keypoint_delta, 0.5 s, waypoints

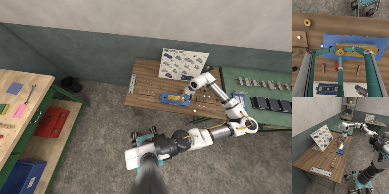R 349 867 339, 0 100 0, -82 0 58, 32, tips 0 -22 200, 19 12 200, -19 11 199. Base. Camera 938, 0 93 37, 100 1 0

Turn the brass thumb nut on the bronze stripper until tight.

R500500500508500556493499442t500500500i500500500m500500500 B500500500
